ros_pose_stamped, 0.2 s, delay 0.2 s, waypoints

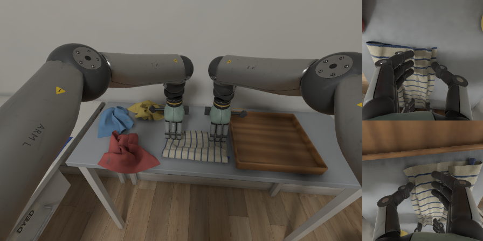R 668 -93 27, -2 0 -100, -100 1 2, 37, tips 0 -28 145, 23 27 146, 0 27 146, -23 26 147. L 665 80 27, -2 1 -100, 100 -1 -2, 37, tips 0 28 145, 23 -26 147, 0 -27 147, -23 -27 147. Base. Camera 141 7 550, 75 7 -66, 9 -100 0
right_pose: {position: {x: 0.6684, y: -0.0928, z: 0.0271}, orientation: {x: 0.705, y: -0.709, z: -0.004, w: 0.007}}
right_gripper: {position: 0.0369}
right_thumb: {thumb_x: 0.0000, thumb_y: -0.0279, thumb_z: 0.1451}
right_index: {index_x: 0.0230, index_y: 0.0267, index_z: 0.1463}
right_middle: {middle_x: 0.0000, middle_y: 0.0267, middle_z: 0.1464}
right_ring: {ring_x: -0.0230, ring_y: 0.0264, ring_z: 0.1467}
left_pose: {position: {x: 0.6651, y: 0.0799, z: 0.0275}, orientation: {x: -0.710, y: -0.704, z: 0.004, w: 0.011}}
left_gripper: {position: 0.0366}
left_thumb: {thumb_x: 0.0000, thumb_y: 0.0277, thumb_z: 0.1449}
left_index: {index_x: 0.0230, index_y: -0.0262, index_z: 0.1468}
left_middle: {middle_x: 0.0000, middle_y: -0.0266, middle_z: 0.1467}
left_ring: {ring_x: -0.0230, ring_y: -0.0266, ring_z: 0.1472}
base: {forward: 0.0000, left: 0.0000, turn_left: 0.000}

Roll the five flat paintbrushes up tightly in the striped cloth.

right_pose: {position: {x: 0.6691, y: -0.0927, z: 0.0202}, orientation: {x: 0.704, y: -0.710, z: -0.007, w: 0.010}}
right_gripper: {position: 0.0372}
right_thumb: {thumb_x: 0.0000, thumb_y: -0.0284, thumb_z: 0.1452}
right_index: {index_x: 0.0230, index_y: 0.0270, index_z: 0.1466}
right_middle: {middle_x: 0.0000, middle_y: 0.0269, middle_z: 0.1466}
right_ring: {ring_x: -0.0230, ring_y: 0.0264, ring_z: 0.1468}
left_pose: {position: {x: 0.6658, y: 0.0795, z: 0.0216}, orientation: {x: -0.711, y: -0.703, z: 0.005, w: 0.014}}
left_gripper: {position: 0.0367}
left_thumb: {thumb_x: 0.0000, thumb_y: 0.0278, thumb_z: 0.1453}
left_index: {index_x: 0.0230, index_y: -0.0263, index_z: 0.1472}
left_middle: {middle_x: 0.0000, middle_y: -0.0267, middle_z: 0.1471}
left_ring: {ring_x: -0.0230, ring_y: -0.0266, ring_z: 0.1462}
base: {forward: 0.0005, left: 0.0000, turn_left: 0.000}
